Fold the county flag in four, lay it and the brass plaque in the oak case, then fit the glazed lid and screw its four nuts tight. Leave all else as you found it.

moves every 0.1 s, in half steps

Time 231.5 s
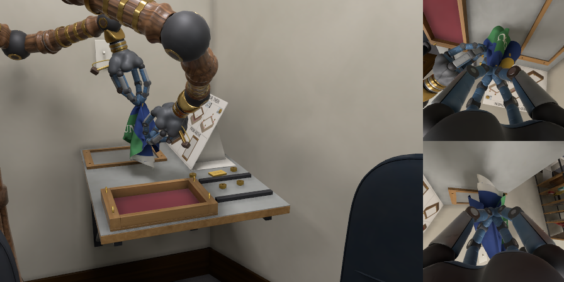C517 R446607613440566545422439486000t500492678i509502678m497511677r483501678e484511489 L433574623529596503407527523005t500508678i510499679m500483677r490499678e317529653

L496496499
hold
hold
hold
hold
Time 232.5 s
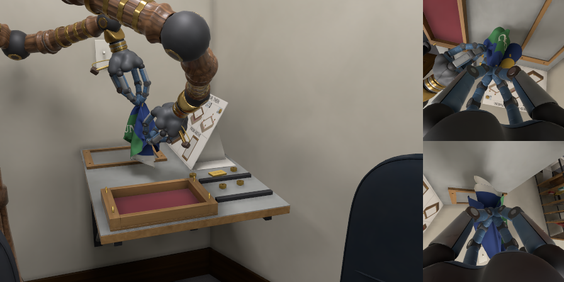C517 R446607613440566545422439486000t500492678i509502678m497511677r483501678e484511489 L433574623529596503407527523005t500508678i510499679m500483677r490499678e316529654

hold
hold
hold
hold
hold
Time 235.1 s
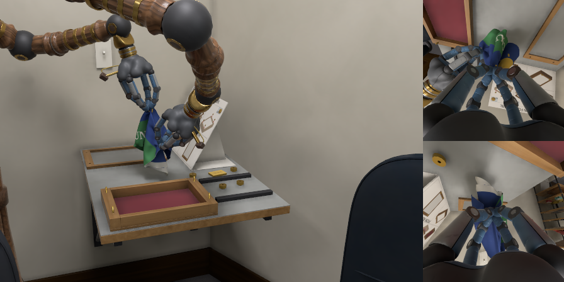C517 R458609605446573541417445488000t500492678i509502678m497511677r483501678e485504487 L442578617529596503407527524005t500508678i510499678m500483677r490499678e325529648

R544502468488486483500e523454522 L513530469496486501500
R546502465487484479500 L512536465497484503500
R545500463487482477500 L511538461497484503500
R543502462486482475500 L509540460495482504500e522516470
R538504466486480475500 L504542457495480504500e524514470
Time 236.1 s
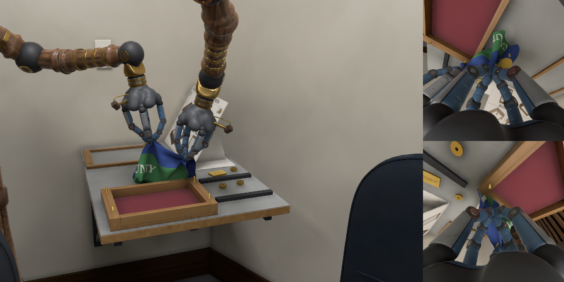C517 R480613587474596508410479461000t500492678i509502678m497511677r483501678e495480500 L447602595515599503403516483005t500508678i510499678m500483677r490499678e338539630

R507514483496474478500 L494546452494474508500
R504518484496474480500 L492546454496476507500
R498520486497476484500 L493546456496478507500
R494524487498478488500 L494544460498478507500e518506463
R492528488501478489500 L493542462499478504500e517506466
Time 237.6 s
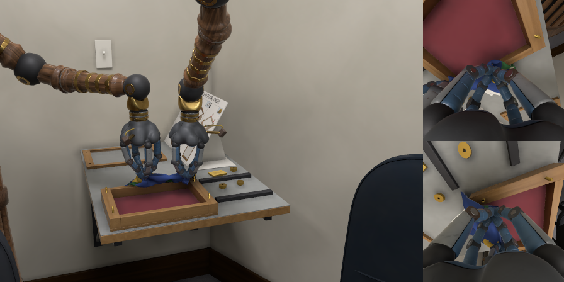C517 R480626581496600500430497429000t500492678i509503678m496510677r483501678e498482509 L444625575502600501416503446002t500506680i511498679m500484677r490497678e345546612

hold
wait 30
R496500495 L491482526
R493502492499500498500t500516489i477497483m504479485r524499485 L488470556t500484488i473502481m500524485r526502482
R491504490501500496500t500500496i495497494m504495495r509499494 L492474576500508500500t500501496i492502492m500508494r507502492
R491504490t500488501i514497500m504512501r494499500 L500488582499518502500t500515499i512501500m500493501r488502500
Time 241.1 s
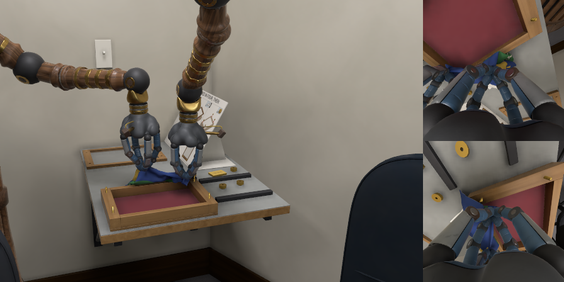C517 R480627580497600500430498429000t500491678i509502677m496510676r483500677e497483508 L443620585503600501415503448004t500508679i511500679m500484677r490499678e341545617

R495504489501500498500t500483501i518498501m504517502r490500501 L510502587499528502500t500516500i516500500m500489502r483501501e509470531
R497504489499500496500t500484501i517499502m502519504r488500502 L517514589501534502500i517500501m499487503r482501502e518464524
R494502487t500490501i510500502m500510503r492500502 L519520588501536502500t500509500i510500501m500493502r490500502e523464514
R494496487501500498500t500497500i503500501m500503501r497500501 L517522585501534502500i503500501r497500501e525466507
R498480488501500498500 L513524565500528500500t500503500
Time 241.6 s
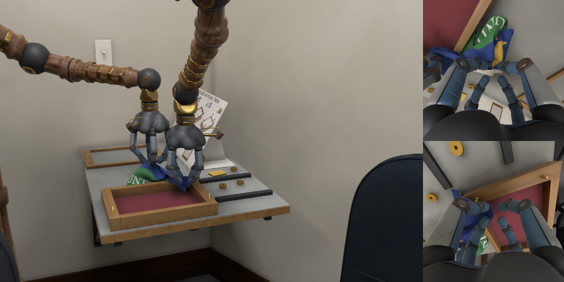C517 R479628577500600500430500429036t500473679i527500678m500528679r473500679e496483505 L447625609500600500403500476033t500526679i528500679m500473679r472500679e345537623

R503466491 L508528541500518500500
R508460491r501500500 L501534518500508500500
R510460491 L497536505
R508462491 L498522499
R506464492 L498506499
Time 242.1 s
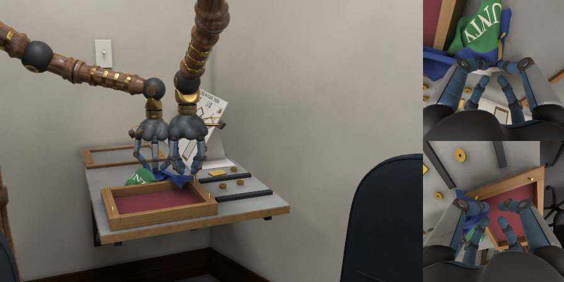C517 R481619575500600500430501429035t500473679i527500679m500527679r473500679e496474502 L449633615499600499401499485034t500527679i527500679m500473679r473500679e348536620

R503478495 L498498499501500498500
R499492498
hold
hold
hold
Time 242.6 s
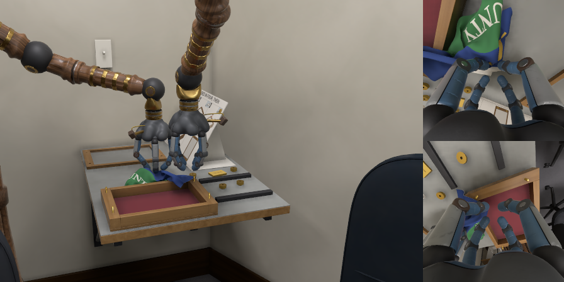C517 R482616574500600500430500429035t500473679i527500679m500527679r473500679e496471502 L449633615500600500401500485034t500527679i527500679m500473679r473500679e347537621

hold
R496498499
hold
R496498499
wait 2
L493500492
L491504484
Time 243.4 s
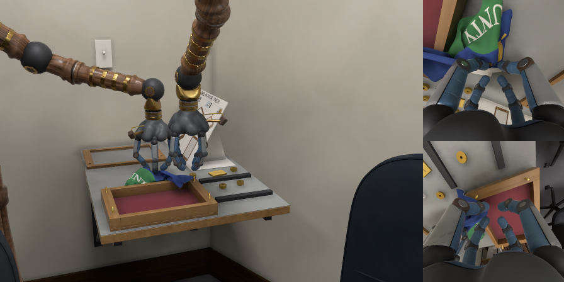C517 R482616574500600500430500429035t500473679i527500679m500527679r473500679e496471502 L448634614500600500401500485034t500527679i527500679m500473679r473500679e347537621

L490508480
L492506480
L493508483
L493512490
L494514494
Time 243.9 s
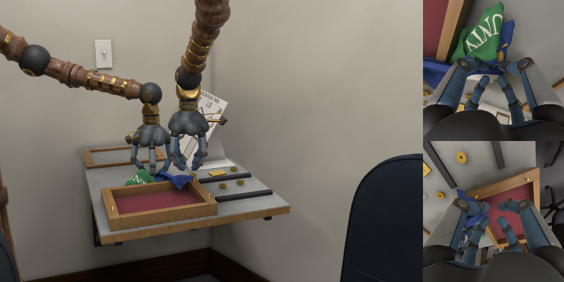C517 R482616574500600500430500429035t500473679i527500679m500527679r473500679e496471502 L447637610500600500401500485034t500527679i527500679m500473679r473500679e346539619

L497512497
L498508499
hold
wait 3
Lt500497500i497500500m500503500r503500500
Lt500495500i495500500m500506500r506500500
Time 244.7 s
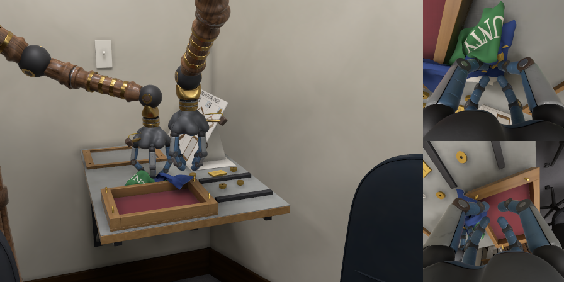C517 R482616574500600500430500429035t500473679i527500679m500527679r473500679e496471502 L447639610500600500401500485034t500526679i527500679m500473679r473500679e346540618

Lt500494500i495500500
Lt500494500i494500500m500506500r506500500
Lt500494500i494500500m500506500r506500500
Lt500494500i494500500m500506500r506500500
Lt500494499i494500499m500506499r506500499
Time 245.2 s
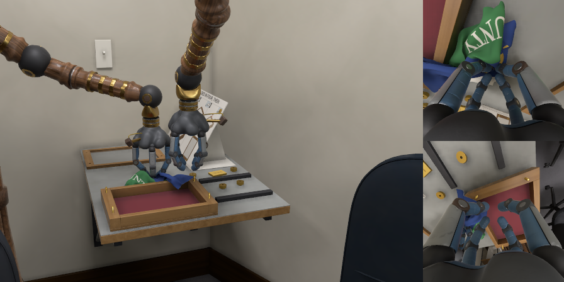C517 R482616574500600500430500429035t500473679i527500679m500527679r473500679e496471502 L447639610500600500401500485016t500517679i519500679m500482680r482500680e346540618

Lt500494499i494500499m500506499r507500499
Lt500494500i494500500m500506500r506500500
Li495500500m500505500r505500500
Lt500495500i494500500m500506500r506500500
Lt500493499i492501499m500507499r508500500
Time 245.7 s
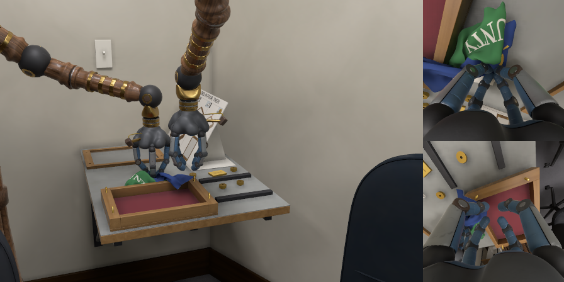C517 R482616574500600500430500429035t500473679i527500679m500527679r473500679e496471502 L447639610500600500401500485005t500512680i514499681m500487680r488500680e346540618

Lt500492498i496501498m500509500r509500500
Lt500490499m500510499r510500498
Lt500488497i487501494m499514495r513500495
Lt500482489i474501486m499525484r527501486
Lt500474481i462501478m499537475r540501475
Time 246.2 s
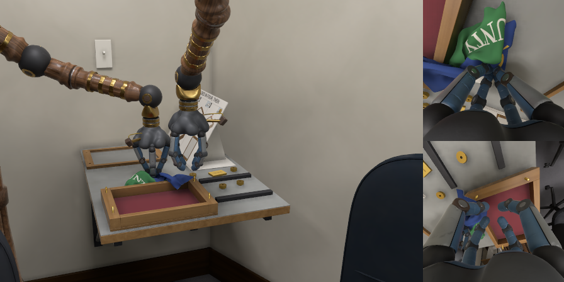C517 R482616574500600500430500429035t500473679i527500679m500527679r473500679e496471502 L447639610500600500401500485000t500508683i511500681m501490683r489499684e346540618

Lt500472479i459500475m499541472r544501471
Lr544501471
Lt500472481
Li460499472
hold
hold
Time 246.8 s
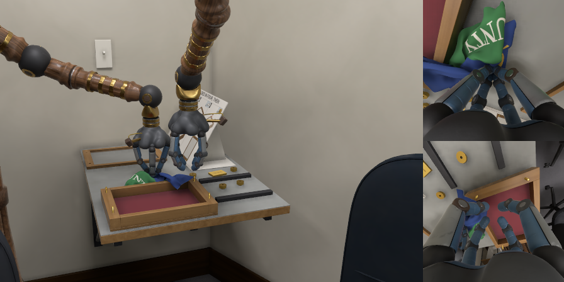C517 R482616574500600500430500429035t500473679i527500679m500527679r473500679e496471502 L447639610500600500401500485000t500509682i510501683m501491683r491499683e346540618

L497478497
L494460495
L488454489e496492520
L480458475
L468458456
